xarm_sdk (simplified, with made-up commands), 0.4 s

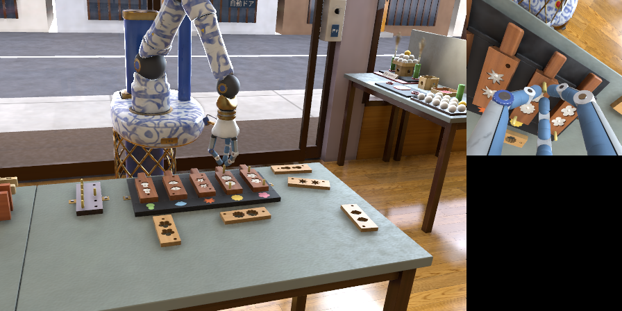R 375 193 76, 0 -1 -100, 0 100 -1, 11, tips 0 -13 146, 12 7 146, -12 7 146. Base. Camera 1715 -233 664, -88 30 -37, 30 95 5
arm.set_servo_cartesian([375.3, 193.2, 76.2, -179.6, 0.0, -179.9])
arm.set_gripper_position(68)
arm.move_thumb(0.0, -13.3, 145.9)
arm.move_index(12.2, 6.7, 146.1)
arm.move_middle(-12.0, 6.8, 145.8)
base.move(0.0, 0.0, 0.0)

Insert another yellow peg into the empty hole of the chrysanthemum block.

arm.set_servo_cartesian([375.2, 193.2, 76.9, -179.6, -0.1, -179.9])
arm.set_gripper_position(22)
arm.move_thumb(0.0, -9.7, 146.1)
arm.move_index(9.3, 4.7, 146.1)
arm.move_middle(-7.8, 4.9, 146.6)
